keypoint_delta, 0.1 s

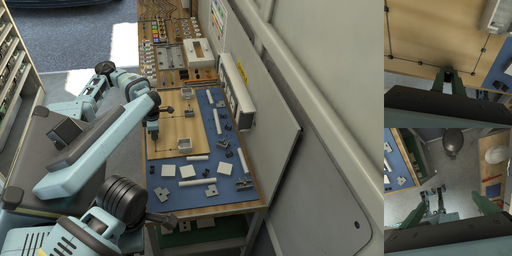R -123 670 267, 0 100 0, 14 0 -99, 110. L -165 958 873, 0 100 0, 15 0 -99, 17. Base. Camera 1009, 0 72 69, 100 -1 0

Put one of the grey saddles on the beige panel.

R500500500 L500501500499499509502499491 B500500500
